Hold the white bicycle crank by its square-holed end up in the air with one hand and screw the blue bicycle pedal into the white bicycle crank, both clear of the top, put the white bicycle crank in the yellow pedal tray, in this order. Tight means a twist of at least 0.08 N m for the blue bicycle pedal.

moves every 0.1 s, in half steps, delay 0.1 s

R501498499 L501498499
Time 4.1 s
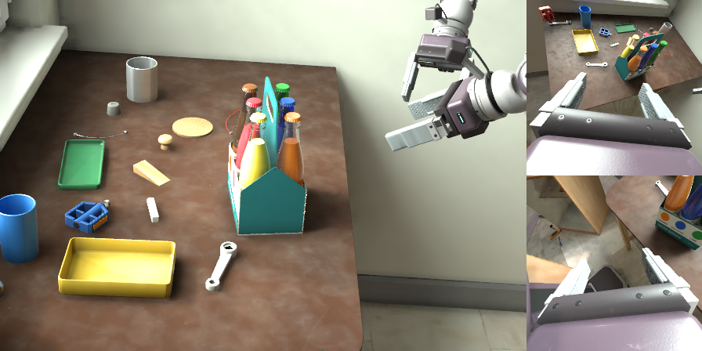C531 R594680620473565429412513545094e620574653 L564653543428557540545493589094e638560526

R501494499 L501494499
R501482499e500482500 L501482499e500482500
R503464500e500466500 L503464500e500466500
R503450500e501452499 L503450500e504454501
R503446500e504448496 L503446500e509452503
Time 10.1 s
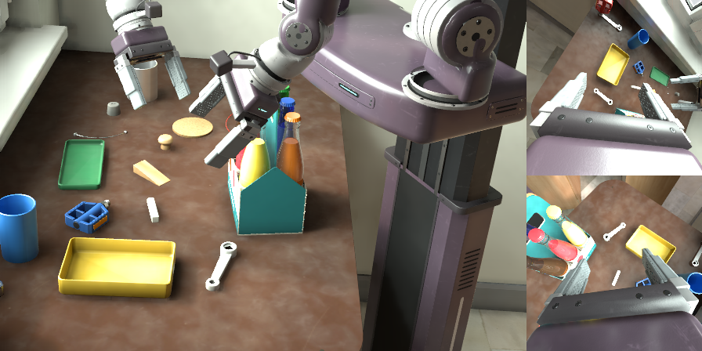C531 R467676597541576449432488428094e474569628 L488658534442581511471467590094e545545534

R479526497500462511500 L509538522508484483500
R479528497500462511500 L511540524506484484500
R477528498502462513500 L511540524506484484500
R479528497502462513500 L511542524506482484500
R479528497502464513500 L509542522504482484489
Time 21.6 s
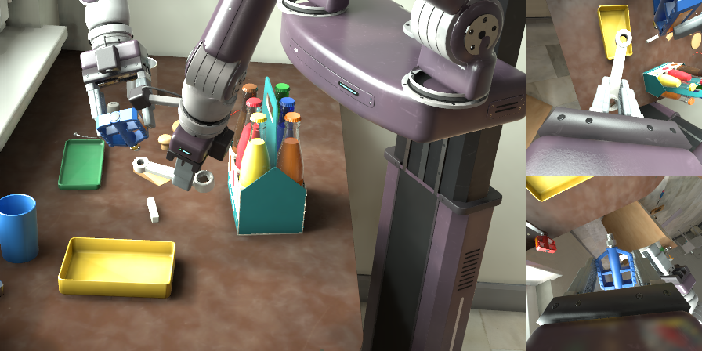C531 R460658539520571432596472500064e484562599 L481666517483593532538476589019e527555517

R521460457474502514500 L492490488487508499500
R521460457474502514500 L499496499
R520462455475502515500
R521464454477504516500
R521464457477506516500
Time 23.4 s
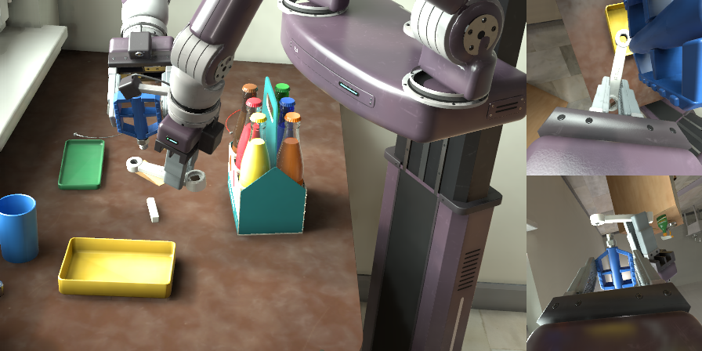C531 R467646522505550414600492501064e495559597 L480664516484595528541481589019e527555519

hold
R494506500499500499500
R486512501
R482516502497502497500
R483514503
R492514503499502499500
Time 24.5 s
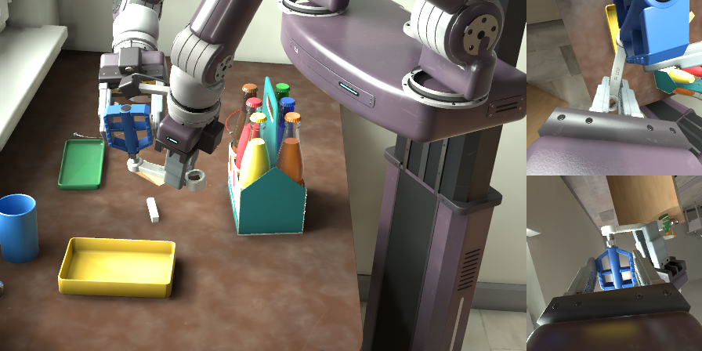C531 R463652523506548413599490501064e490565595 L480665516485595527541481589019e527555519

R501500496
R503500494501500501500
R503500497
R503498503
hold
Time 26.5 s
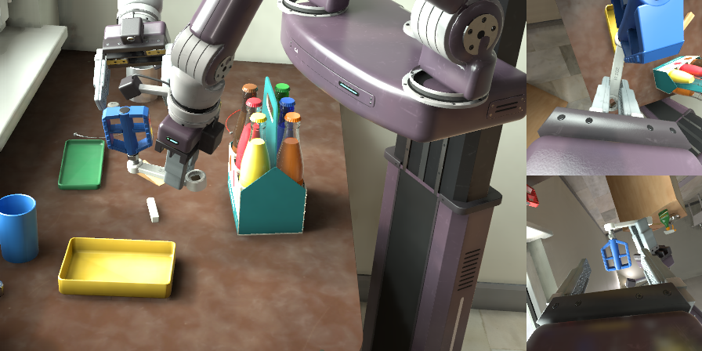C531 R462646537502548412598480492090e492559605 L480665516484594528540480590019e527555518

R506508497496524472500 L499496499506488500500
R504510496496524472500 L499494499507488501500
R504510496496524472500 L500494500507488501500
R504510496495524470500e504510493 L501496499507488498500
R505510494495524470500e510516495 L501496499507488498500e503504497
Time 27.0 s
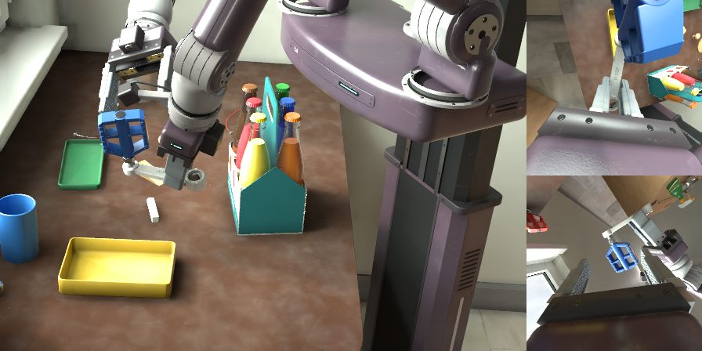C531 R463648536495545411585456473090e492561603 L479664515482593532529474592019e528556516

R505510494493524472500e511514494 L500494500506488500500
R504508493495524473478e511514494 L500494500506488500500e501498499
R505512494495524470500e510514493 L500496500506488500500
R505510491493524472460e511516491 L499496499508488500500e500502494
R505512491493524472500e510514490 L499496499508488500500
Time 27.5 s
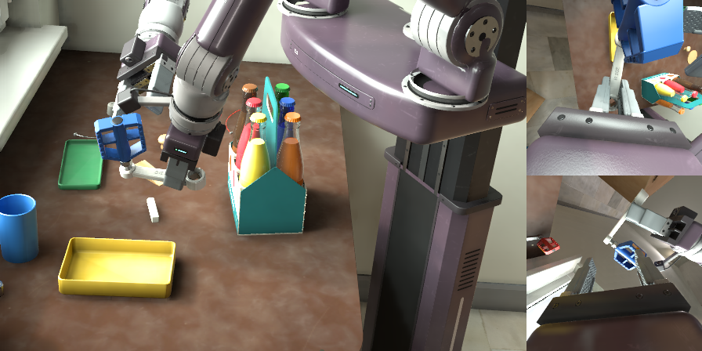C531 R463651534487542410565436460068e494564602 L479664515480592535519469593019e528556516

R504512490493524472500e510514490 L500494497506488500500e500500494
R505514491492524471500e508514488 L501496499506488500500
R504512490493522472500e510516490 L500494500506488500500e500502494
R504514490493522472500e509514487 L500496500507488498500
R505512488492524471500e511516488 L500494500506488500500e500502494
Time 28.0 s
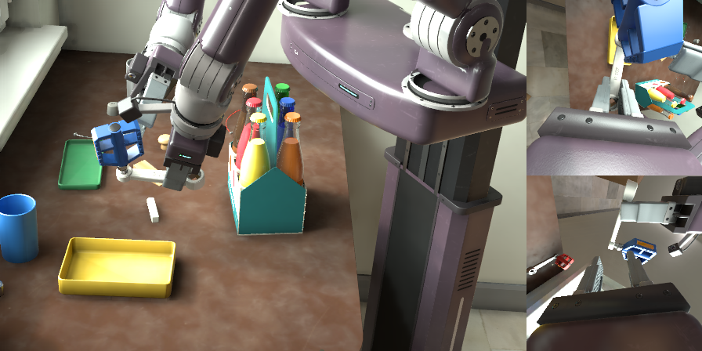C531 R464655531479541411537419454045e497568599 L479664514477590538509463593019e528557514

R505514488490524472500e515518490 L499496499506488500500e503500494
R504514487492522473500e515518490 L500496497506488500500
R502516486492520476500e514522491 Le501504496
R499516480494516480500e514524491 L501496501e500500497
R496514472497510489500e510526490 Le497498500
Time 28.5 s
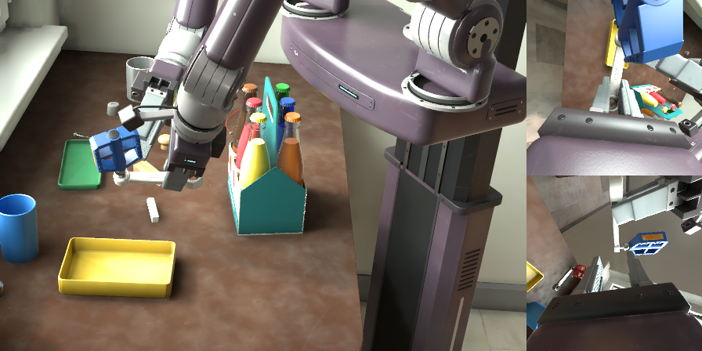C531 R464659527472540413506410456045e501572596 L478664514474588540499458591019e529557513

R495514470e505526488 Le500500497
R496508480500500500500
hold
hold
hold
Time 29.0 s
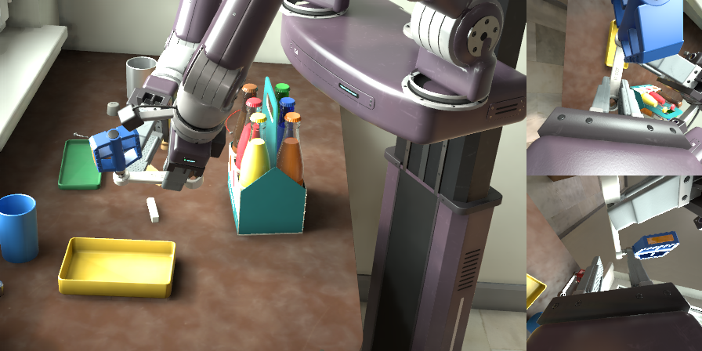C531 R463662521470540413500409458045e502577594 L478663514474588540499458591019e529557513

hold
R490506490500502497500e497514497 Le500500500
R479512478498504493500e496524493 Le500500500
R481512477500504494500
R488510483
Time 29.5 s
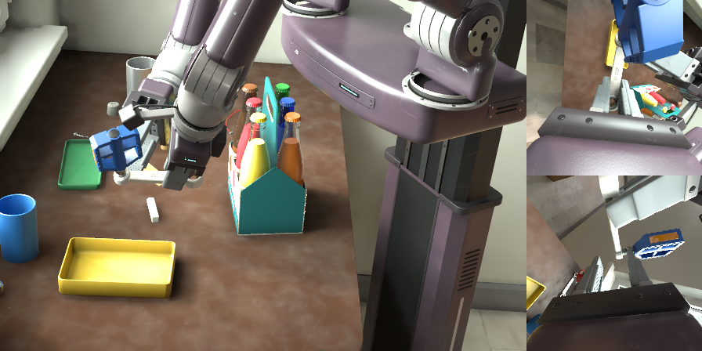C531 R461664519470541414497409458045e501580593 L478663514474588540499459591019e529557513

R495504490
L504496504501500501500
hold
hold
R522502491e517510499 Le500500500
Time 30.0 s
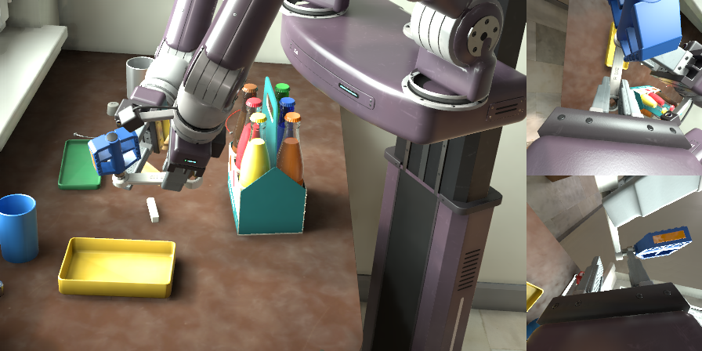C531 R459665516470541414496409458045e501581592 L478663513474588540498458591019e529557512

R542506481e530510495
R542506479e524510489
R526504483e511506488
R517496502e507496501
R508486524e506488517
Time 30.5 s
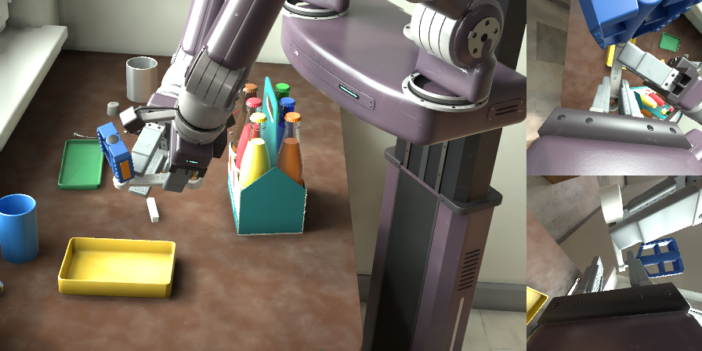C531 R466666513469541414496409458045e505583591 L478663513474588539497458591019e529557512

R473484535e487490523
R439488531e462500517
R445500509
R480508487
R526510475
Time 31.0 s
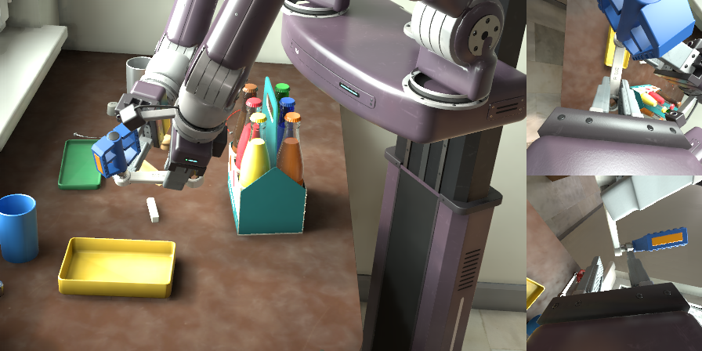C531 R457665518470541414496409458045e501583594 L478663514474588540499458591019e529557512

R559506475
R554506477
R532504483
R517498505
R504488525
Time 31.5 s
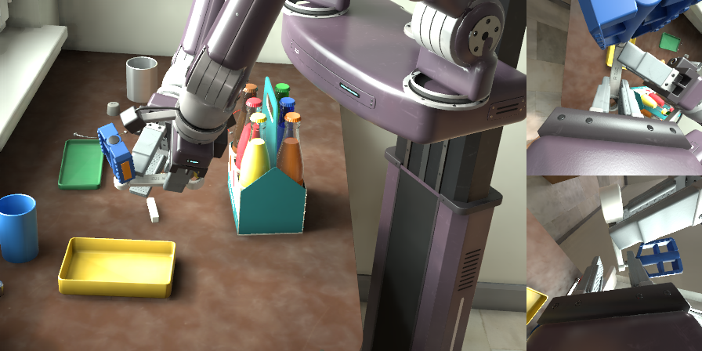C531 R466666513469541414496409458045e506583591 L478663513473588539497458591019e529557512

R472484536
R439488531
R447498508
R481508485
R527510474
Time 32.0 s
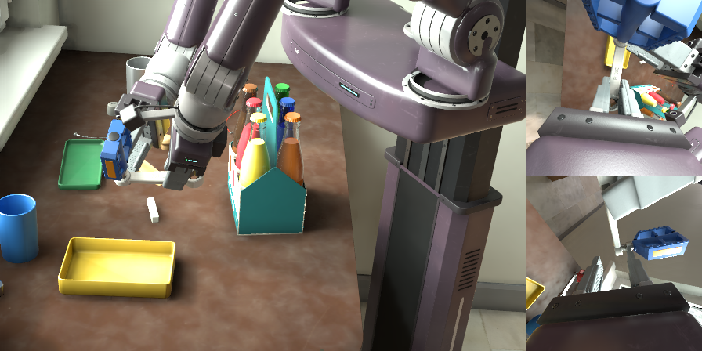C531 R458664518470541414496409458045e501582594 L478663514474588540499458591019e529557512

R559506475
R553506478
R532504483
R519498504 L500494508
R508490524
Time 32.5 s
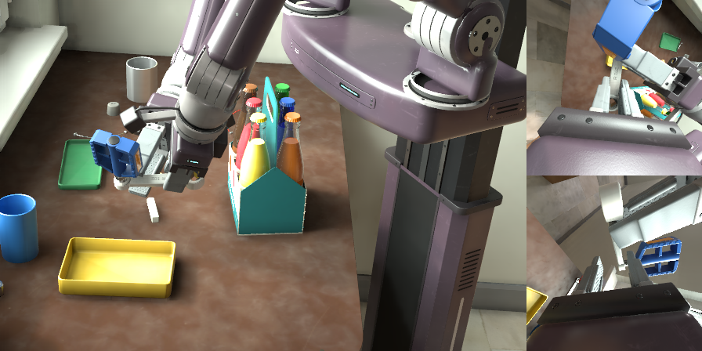C531 R466666513469541414496409458045e506583591 L478663513474588539496459591019e529557512

R472486536
R439488531
R447498508
R481506485
R527508476
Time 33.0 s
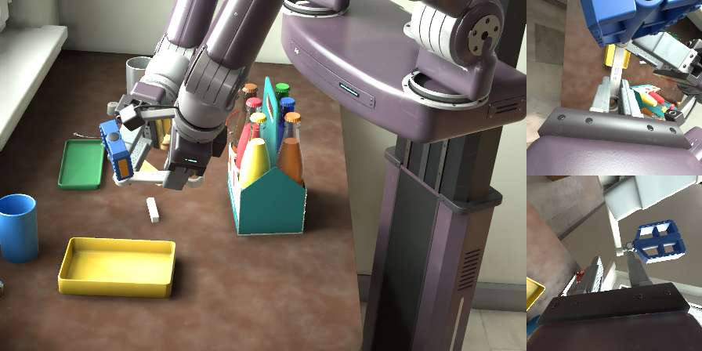C531 R457665518470541414496409458045e501583594 L478663514474588540499458591019e529557512

R559506475
R554506477
R530504482
R517496502
R507488525
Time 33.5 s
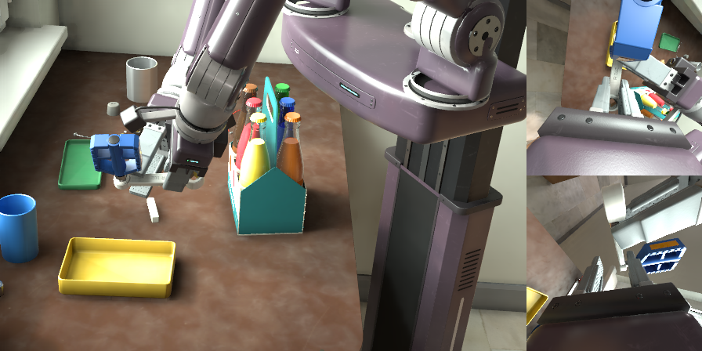C531 R466667513469541414496409458045e506584591 L478663513473588539497458591019e529557512

R472484536
R439488531
R447498508
R481508485
R529510475
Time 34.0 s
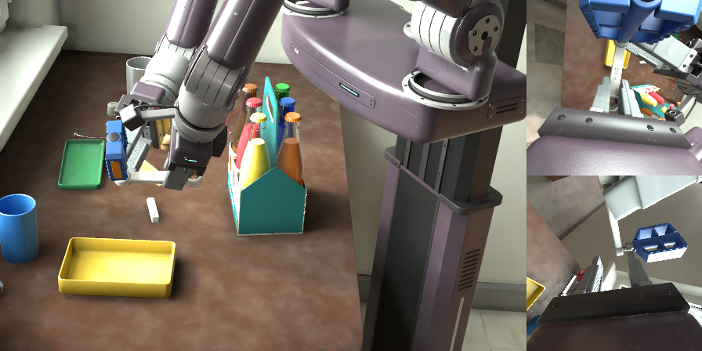C531 R458665518470541414496409458045e501582595 L478663514474588540499458591019e529557512

R559506475
R553506478
R532504483
R519498504
R507490525
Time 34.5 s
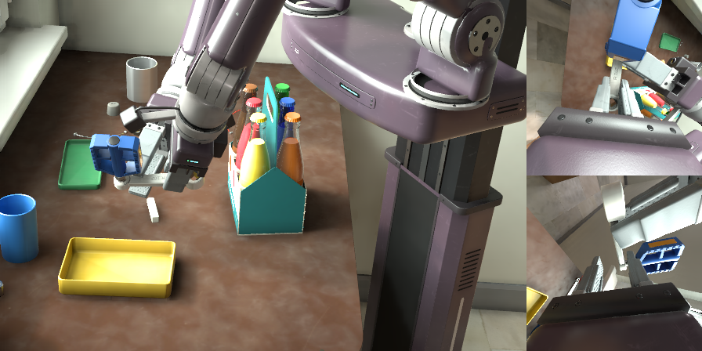C531 R466667513469541414496409458045e506583592 L478663513474588540497458591019e529557512

R472486536
R439488531
R448498506
R481508485
R527510476
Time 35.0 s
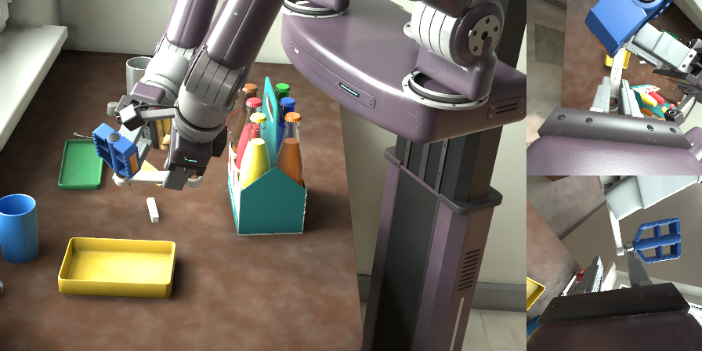C531 R458665518470541414496409458045e501583595 L478663514474588540499458591019e529557512

R559506475
R554506477
R532504483
R519498504
R507488525
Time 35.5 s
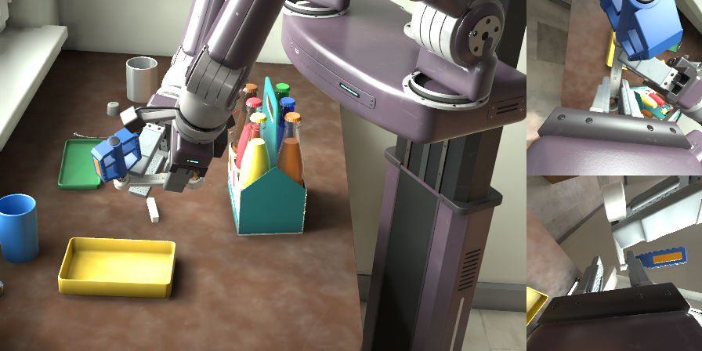C531 R466667513469541414496409458045e506584592 L478663513473588539496459591019e529557512

R472484536
R439488533
R447494519
hold
hold
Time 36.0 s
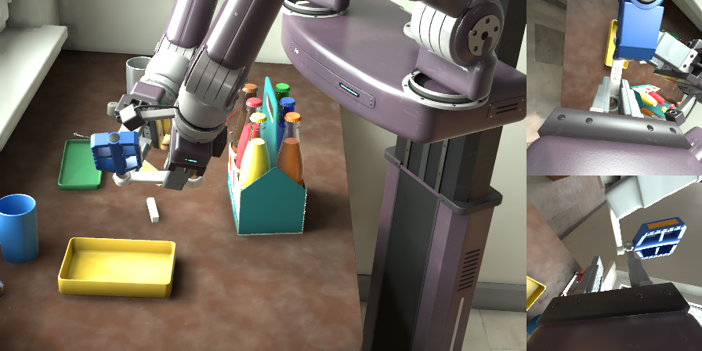C531 R458665519470541414496409458045e502582595 L478663514474588540499458591019e529557512

hold
hold
hold
R501506490
R508512477
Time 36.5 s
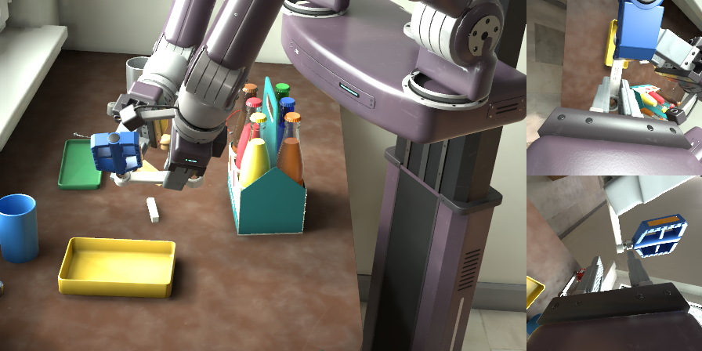C531 R458665519470541414496409458045e502582595 L478663514474588540499458591019e529557512

R533512473
R557508477
R550506478501500499500
R529504483
R517496502
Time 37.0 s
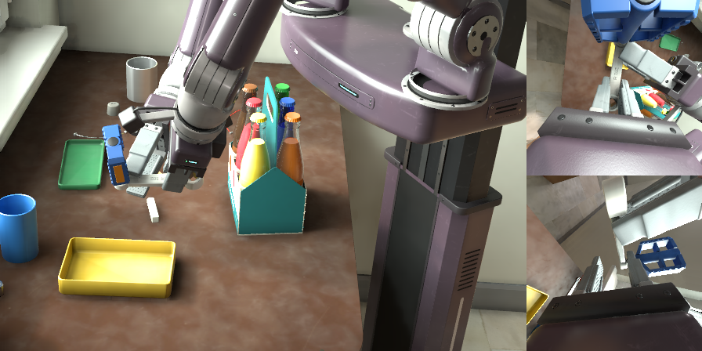C531 R465667514469541414495409458045e506584592 L478664513474588539496459591019e529557512

R507486525500498500500
R472484536
R439490531
R447500508
R480508487
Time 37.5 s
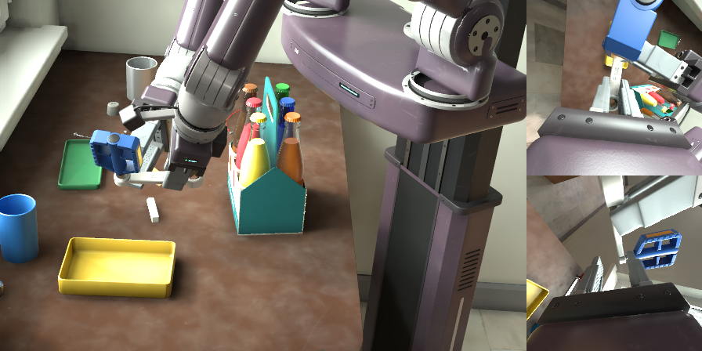C531 R461665518470541414496409458045e503582595 L478663514474588540499458591019e529557512

R527508476
R559506475
R554506477
R530504482
R517498502
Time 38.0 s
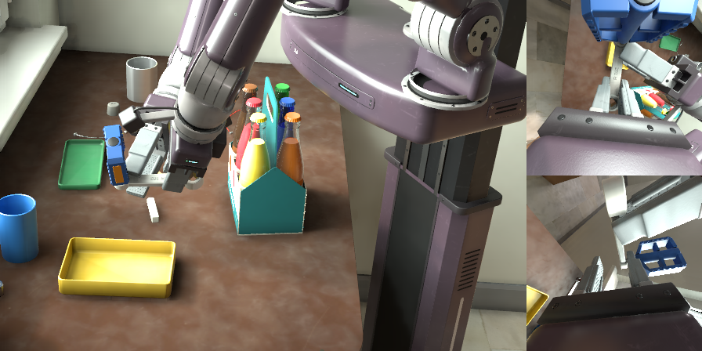C531 R465667514469541414495409459045e506584592 L478663513474588539496459591019e529557512

R505488527
R473484538
R439488531
R447498508
R480506487
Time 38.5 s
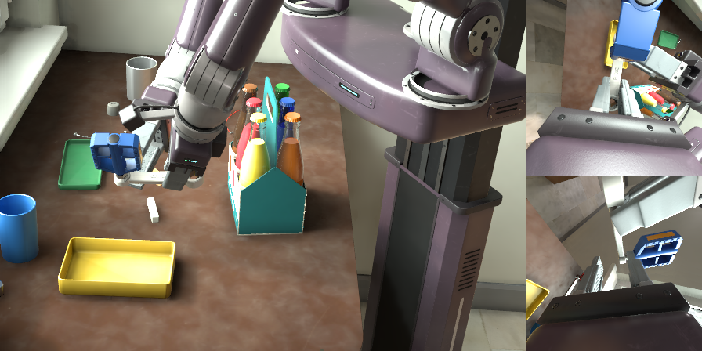C531 R461665518470541414496409458045e503582595 L478663514474588540499458591019e529557512

R527508476
R559508475
R554506477
R530504482
R517496502
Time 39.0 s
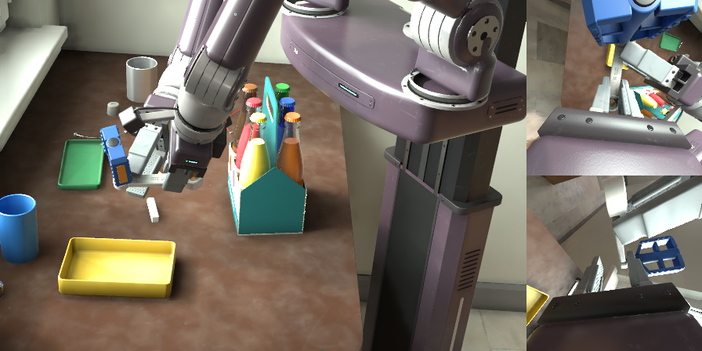C531 R465667514470541414495409459045e506584592 L478664513474588539496459591019e529557512

R505488527
R473484538
R439488531
R447498508
R476508488
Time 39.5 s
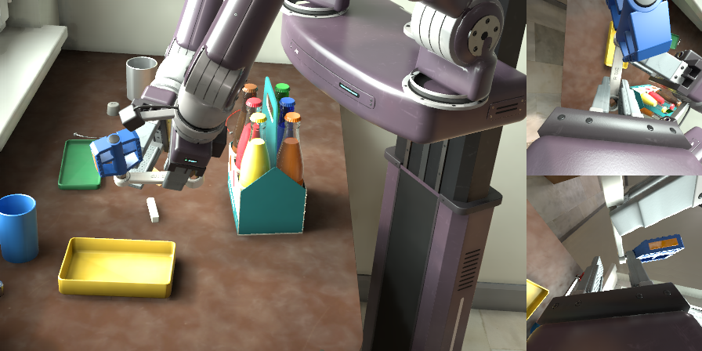C531 R461665518470541414496409458045e503582595 L478663514474588540499458591019e529557512

R498506485
hold
hold
hold
R532504489
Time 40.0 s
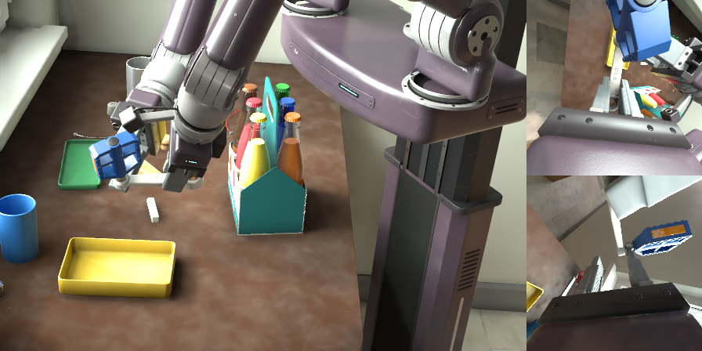C531 R458666517470541414495409458045e501584594 L478663513474588539497459591019e529557512

R557508480
R553508475
R530504482
R519496504
R508488527
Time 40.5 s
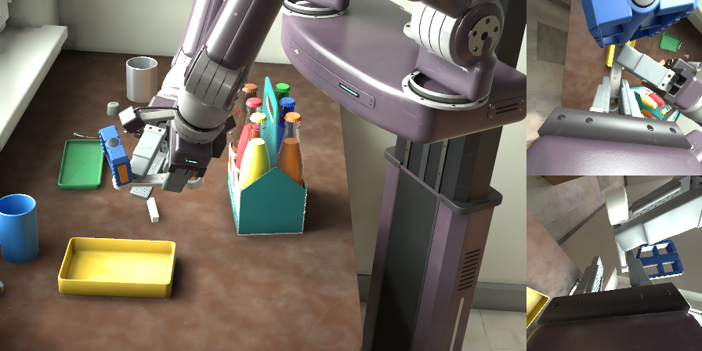C531 R467667513470541414496409458045e506584592 L478663513474588540498458591019e529557512

R473486538
R439488531
R447498508
R481506485
R527510476
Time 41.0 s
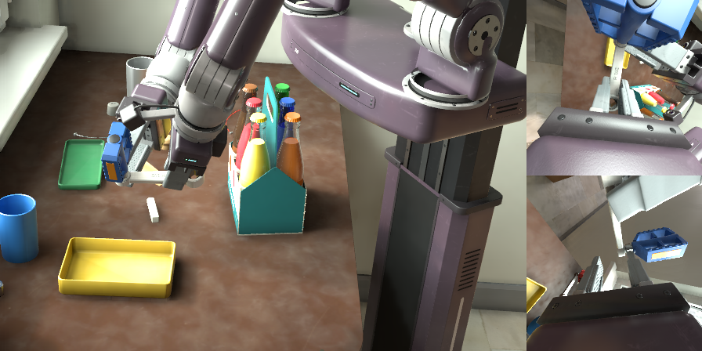C531 R458666518470541414495409458045e502583595 L478663514474588540499458591019e529557512

R557506474
R552506477
R532504483
R519498504
R507488525
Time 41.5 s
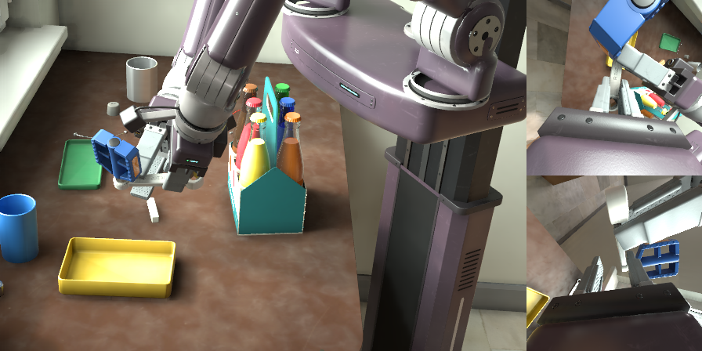C531 R466667513470541414496409459045e506585592 L478663513473588539497459591019e529557512

R472484536
R439488531
R447500508
R481506485
R529508475
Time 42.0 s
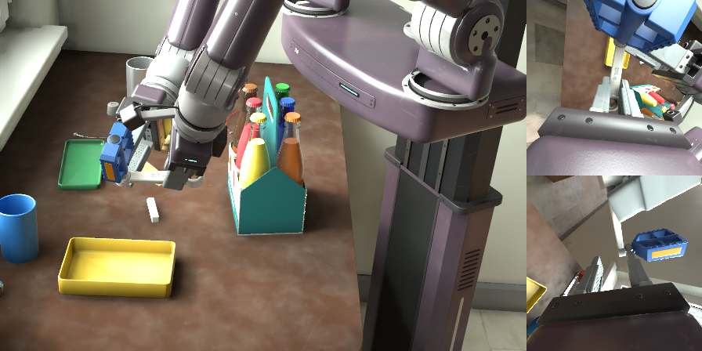C531 R458666518470541414495409458045e502583595 L478663514474588540499458591019e529557512

R557506474
R552506477
R532504483
R519498504
R507488525
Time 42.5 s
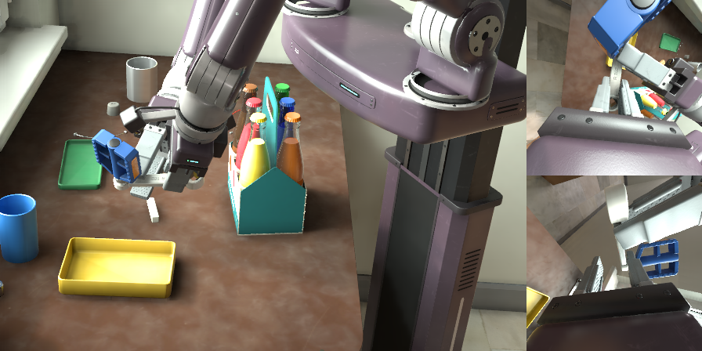C531 R466667513470541414496409459045e506585592 L478663513473588539497459591019e529557512

R473486535
R439486531
R448492520
hold
R500498503
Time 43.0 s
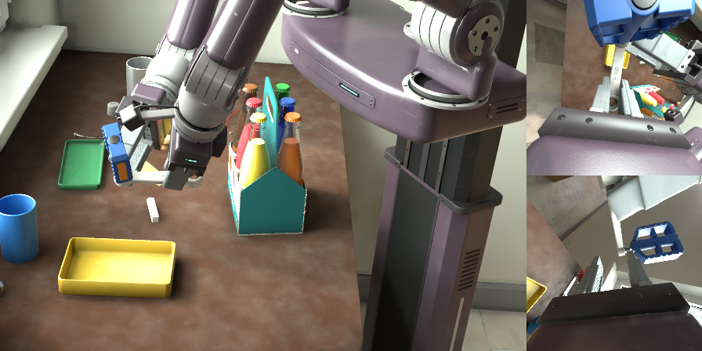C531 R458665519470541414495409458045e502583596 L478663514474588540499458591019e529557512

hold
hold
hold
R500504489
R503510479
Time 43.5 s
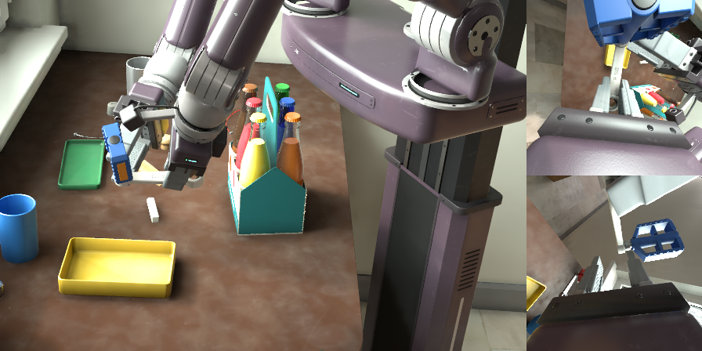C531 R458665519470541414495409458045e502583596 L478663514474588540499458591019e529557512

R530510473
R556508475
R552506477
R529504483
R516496504
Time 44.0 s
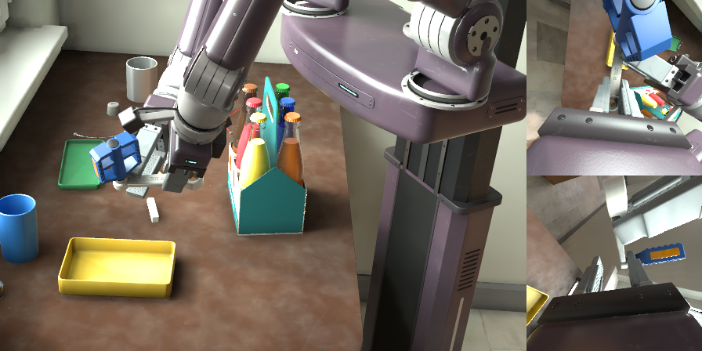C531 R466667513470541414495409459045e506585592 L478663513474588539497459591019e529557512

R505486527e499480510 Le500502500
R473484538e479484516
R439488531e461496513
R445498506
R481508485
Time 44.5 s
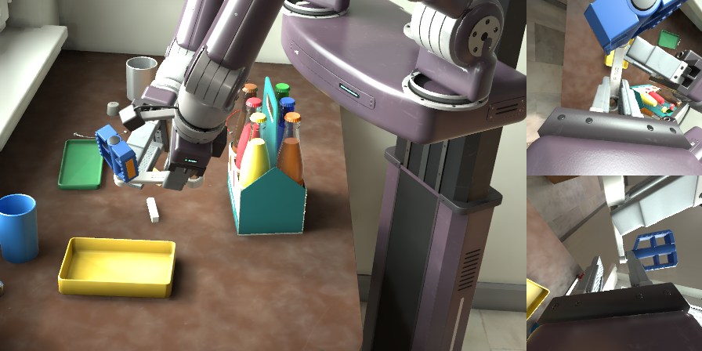C531 R461665518470541414495409458045e503582595 L478663514474588540499458591019e529557512

R529510475
R559506475
R553506475
R533506482
R521498503
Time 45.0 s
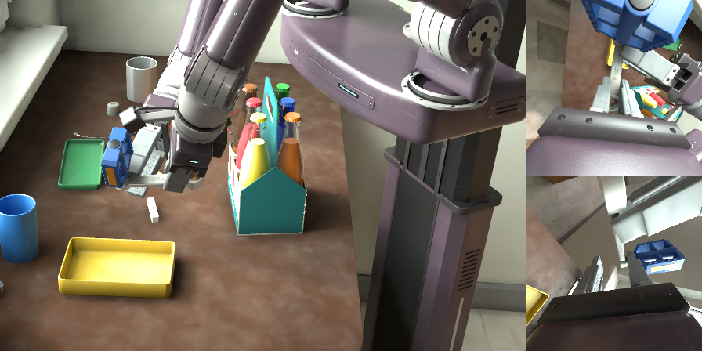C531 R465667514469541414495409459045e505584592 L479664513474588539496459591020e529557512

R511488524
R473484535
R439488531
R448500506
R481508485
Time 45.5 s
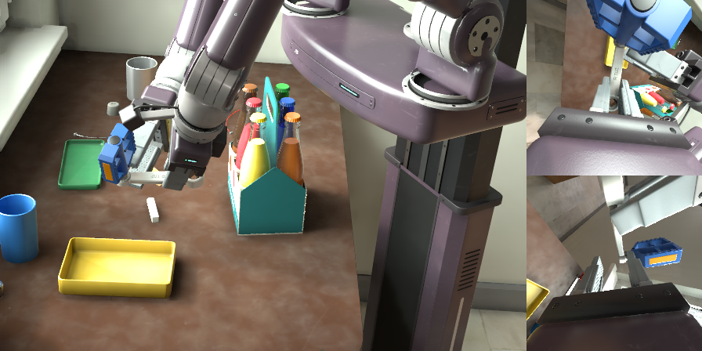C531 R461665518470541414495409458045e503582595 L478663514474588540499458591019e529557512

R526510475
R557506474
R556506475
R536506479
R522506485
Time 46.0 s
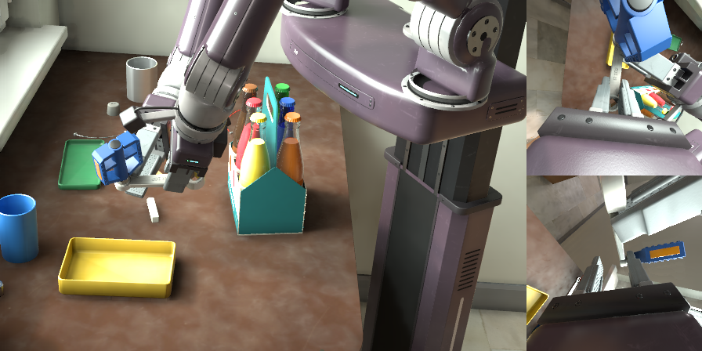C531 R464667514468541414495409459045e505584592 L479664513474589538496459591020e529557513

R521506489
R517504491
R503500497
R493498502
R486498503
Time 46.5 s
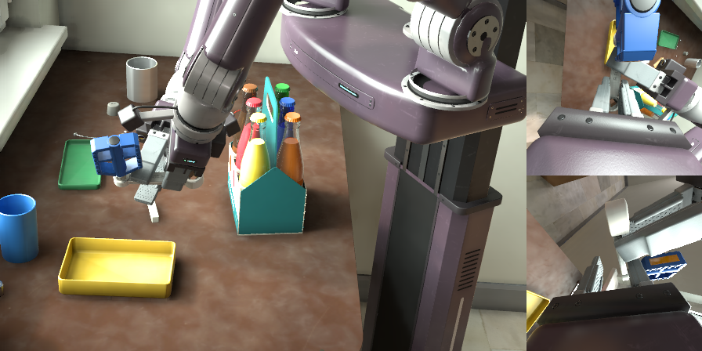C531 R467668511470541414495409458045e506585590 L478663514474588540499458591019e529557512

R485498505
R487498505
hold
hold
hold
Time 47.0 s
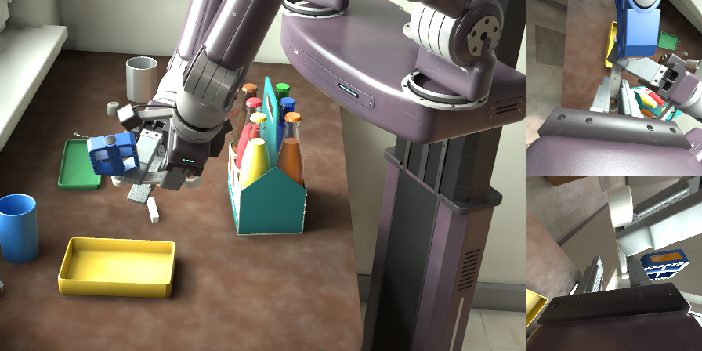C531 R465669512471542414496409458045e505585590 L477663514473588540499458591019e529557512

R487496502
R477496501
R470498500
R467498500
R470498497
